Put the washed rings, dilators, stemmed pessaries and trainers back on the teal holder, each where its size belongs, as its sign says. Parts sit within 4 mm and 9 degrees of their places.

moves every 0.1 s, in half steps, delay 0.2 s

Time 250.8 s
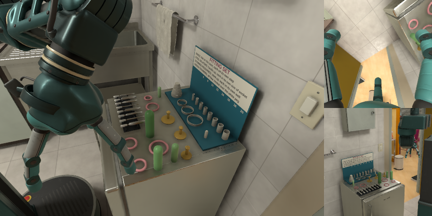C538 R466565302500600500574500568148t500416653i573542653m427542653e421518344

hold
R505500509500496500500t500506500i495497500m505497500
R515500520501490497500t500512500i490494500m510494500
R527500540503482495500i490494500m510494500
R534498556502476493500t500509500i491495500m509495500
R539498572502468493500t500506500i491495500m509495500
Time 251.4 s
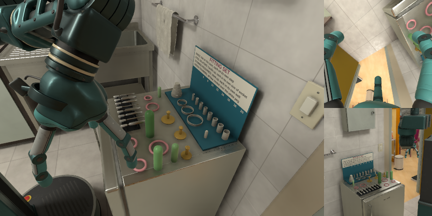C538 R469565306502600501569498573131t500426653i564537653m436537653e422519347

R542498581502464493500t500505500i491495500m509495500
R540498586501462491500t500505500i491495500m509495500
R534496588501462491500t500507500i491495500m509495500
R528494590501460491500t500508500i491495500m509495500
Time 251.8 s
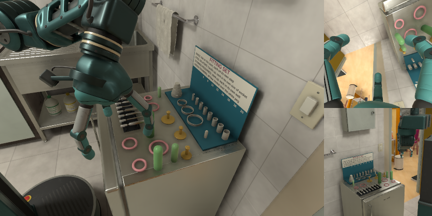C538 R478565322507600503548494587111t500433653i554531653m446531653e423526357

R524494589502460493500t500508500i490494500m510494500
R517496589502460493500t500508500i490494500m510494500
R513494588500462492500t500508500i490494500m510494500
R507494588498462492500t500508500i490494500m510494500
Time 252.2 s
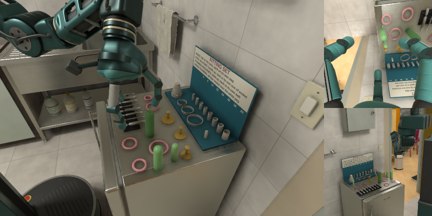C538 R484563344511599507517491598084t500444653i541524653m459524653e422533367

R502492587498462492500t500508500i489494500m511494500
R498492587498460494500t500511500i489494500m511494500
R493492586498460492500t500512500i489493500m511494500
R488492583498462492500t500512500i489493500m511493500
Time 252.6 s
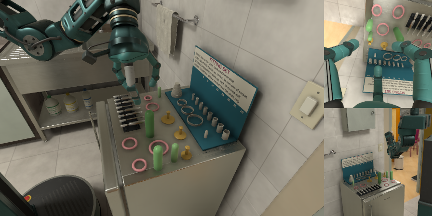C538 R484562362514599508488493599058t500456653i529517653m471517653e419540377

R483492581498462492500t500513499i489493499m511493499
R479490580496462493500t500513499i494497499m506497499
R475490579495462491500t500513500i495497500m505497500
R472490576495462491500t500512500
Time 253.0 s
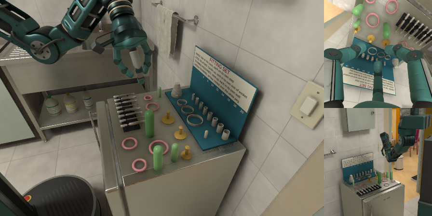C538 R481560377517598510464497593033t500469652i519511652m481511652e415546386

R468490571493462492500t500502499i494497498m506497498
R465488568493462492500t500509495i485491492m516491492
R460488567493462490500t500501500i498499499m502499499
R457488564493462490500t500508498i494497497m506497497
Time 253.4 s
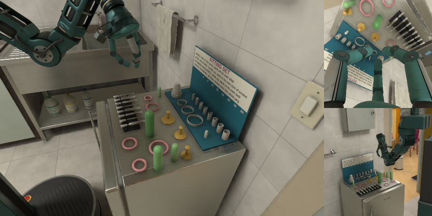C538 R474558393521597510440505580017t500479651i512507651m488507651e408552393

R454488561493462490500t500510497i492495495m508495495
R451486557492462488500t500498502i506504503m494504503
R450486554492464488500t500495503
R446486548490464488500
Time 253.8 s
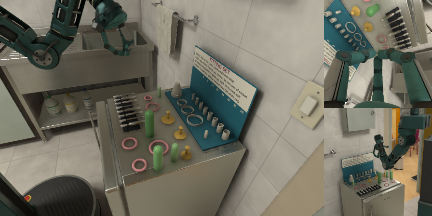C538 R465555406526596511421515559002t500488649i507504648m493504648e401557399

R443486545489464487500
R442484541491464484500
R441484538491466484500
R439482532491466484500
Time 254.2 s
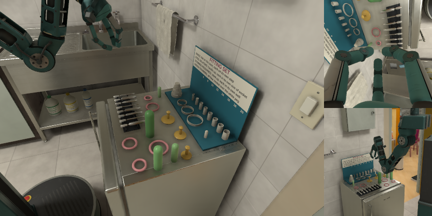C538 R452551416535593512410530532020t500481652i516509652m484509652e392562403

R438482530491466484500
R456488520492474488500
R480496509
hold
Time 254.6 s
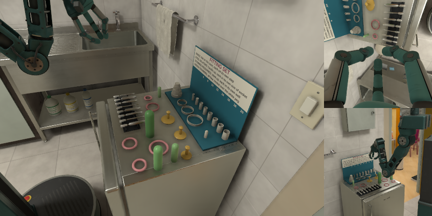C538 R441548422542590514409540512021t500481652i516509652m484509652e384566404

hold
hold
hold
hold
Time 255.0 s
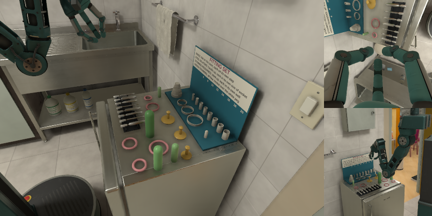C538 R441548422541590514409540511021t500481652i516509652m484509652e383566404

B500500498
B500500493
B500500485
B500500476
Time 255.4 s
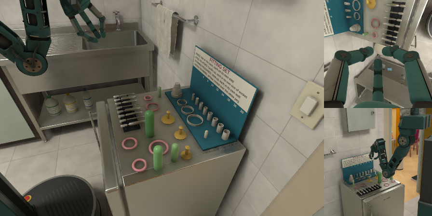C538 R441548421542590514409540512021t500481652i516509652m484509652e384566404

B500500469
B500500462
B500500456
B500500449
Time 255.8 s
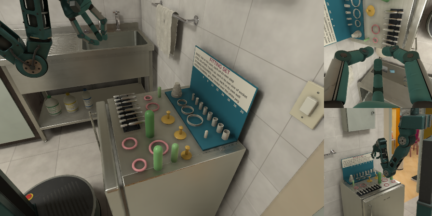C538 R445548412542590510411540520021t500481652i516509652m484509652e386566400

R501498497 B500500443
B500500437
B500500432
B500500428
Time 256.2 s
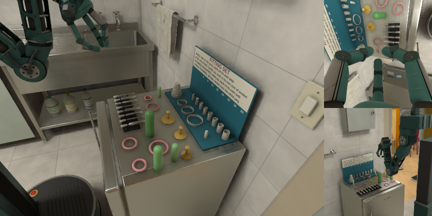C538 R452548390544590502416540536021t500481652i516509652m484509652e391566391

B500500424
B500500420
B500500418
B500500415
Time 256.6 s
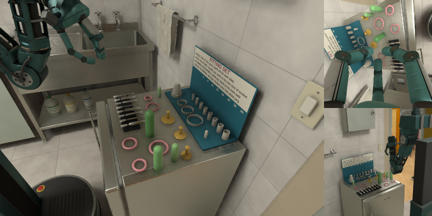C538 R454548367543590493424540552021t500481652i516509652m484509652e395566378

B500500414
B500500413
B500500413
B500500414
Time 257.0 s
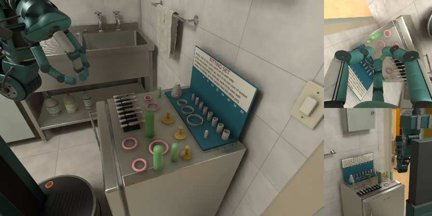C538 R450548337540590483440540569021t500481652i516509652m484509652e395566362

B500500415
B500500417
B500500420
B500500424
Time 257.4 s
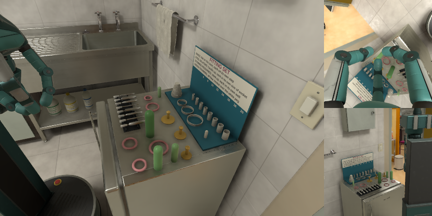C538 R438548310535590473459540582021t500481652i516509652m484509652e392566348

B500500428
B500500432
B500500437
B500500444
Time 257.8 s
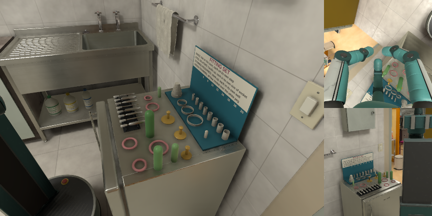C538 R423548289528590467477540589021t500481652i516509652m484509652e386566336

B500500450
B500500456
R501500502 B500500462
B500500470
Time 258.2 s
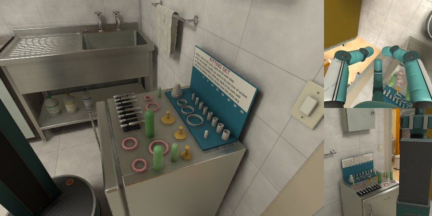C538 R410548276523590463491540591021t500481652i516509652m484509652e380566328

B500500478
R503500501 B500500486
B500500493
B504500503
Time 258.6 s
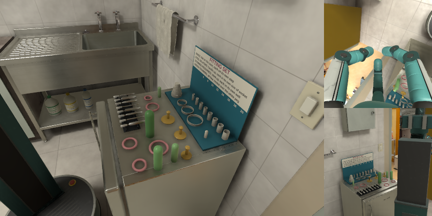C538 R403548271520590461497540592021t500481652i516509652m484509652e378566325

B512500518
B523501536
R510504497 B532502552
B540502562
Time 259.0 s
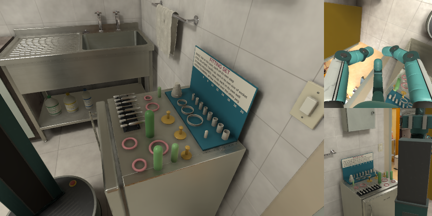C538 R410547272522590462493540591021t500481652i516509652m484509652e383566325

R512504498 B545503568
R504500501500498500500 B547503571
B546503570
R497498505500500500500 B542502562
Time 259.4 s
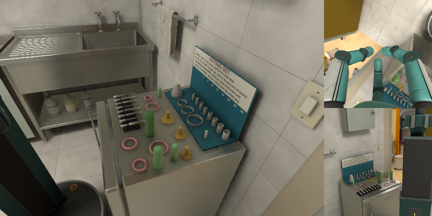C538 R445548279529590467475540588021t500481652i516509652m484509652e406566325

B535502553
R496498501 B526501540
B515501524
hold
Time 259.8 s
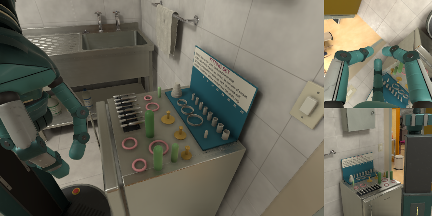C538 R471548289533590473461540583021t500481652i516509652m484509652e425566329

R489496499
hold
hold
R504502499
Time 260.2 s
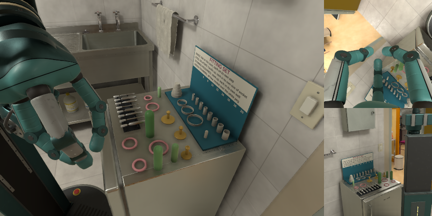C538 R471548290534590473460540583021t500481652i516509652m484509652e426566329

hold
hold
hold
hold
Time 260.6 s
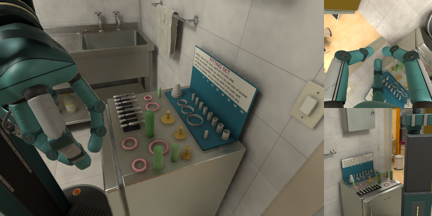C538 R472548290534590473460540583021t500481652i516509652m484509652e426566329

R498500501
R500508500e500508500
R502518499e500518500
R502528499e502528499
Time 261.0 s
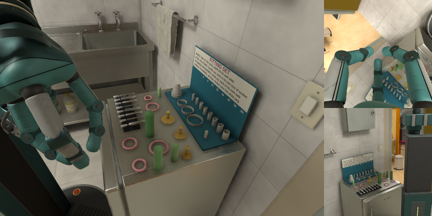C538 R472549290534590473460540583021t500481652i516509652m484509652e426566329

R500536500e500538500
R498546501e494544502
R500552500e491548505
R500550500e493548504
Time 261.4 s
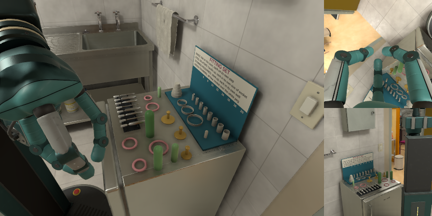C538 R472556290534590473460540582021t500481652i516509652m484509652e425574329

R500544500e498544501
R500540500e500542500
R500542500e500542500
R500544500e500544500
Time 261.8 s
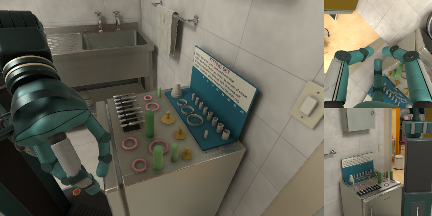C538 R472566290534590473460540583021t500481652i516509652m484509652e424583330

R500544500e500544500
R500542500e502542499
R500542500e502542499
R500542500e500544500
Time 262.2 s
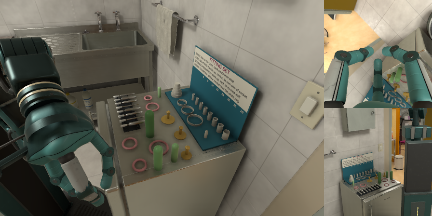C538 R472576290534590473460540583021t500481652i516509652m484509652e424593330

R500540500e502542499
R500540500e502542499
R500542500e502542499
R500546500e498544501
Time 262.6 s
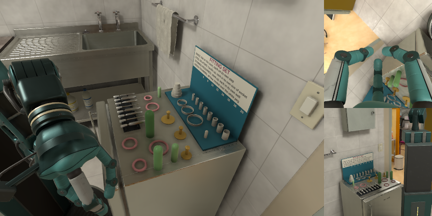C538 R472586290534590473460540583021t500481652i516509652m484509652e424602329

R500542500e500542500
R500540500e500540500
R500538500e502540499
R500542500e500542500
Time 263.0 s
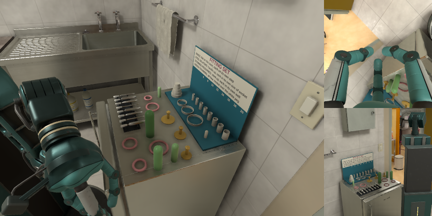C538 R472594290534590473460540583021t500481652i516509652m484509652e424611330

R500542500e502542499
R500536500e508540498
R500526500e515532493
R500516500e509520495
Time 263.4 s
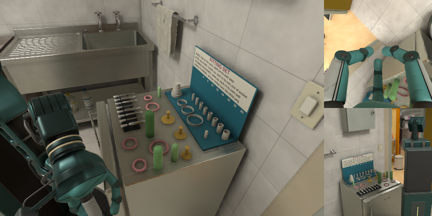C538 R472602290534590473460540583021t500481652i516509652m484509652e425619329

hold
hold
hold
hold
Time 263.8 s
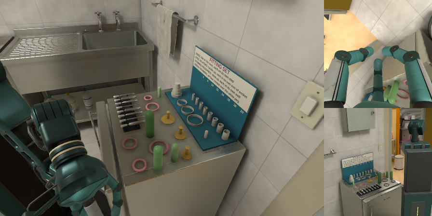C538 R472604290534590473460540583021t500481652i516509652m484509652e426622329

R512502513499498503500
R525506528500494506500
R536514547499492509500
R541524565499490511500
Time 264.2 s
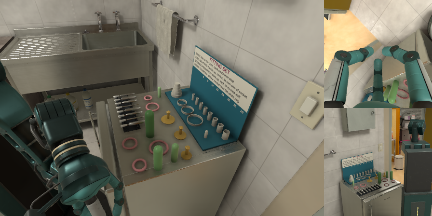C538 R474604292533591473458539582021t500481652i516509652m484509652e428621330

R538534587499486511500
R531536599500484508500
R518536605499482504500
R506532607498480501500
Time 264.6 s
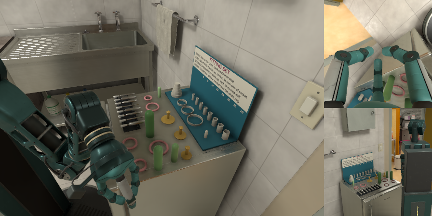C538 R482611310528593475448536577021t500481652i516509652m484509652e427623341

R497530610497476499500
R491526610499476496500
R482524608499476496500
R475522608498476494500
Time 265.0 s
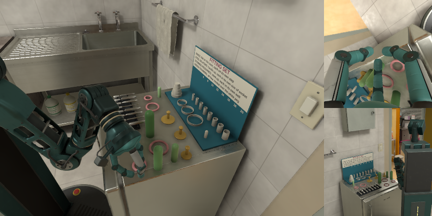C538 R482617333533592478436538567021t500481652i516509652m484509652e418627351

R471520608498474492500
R467520607498474492500
R462518606500472492500
R458516606499472490500
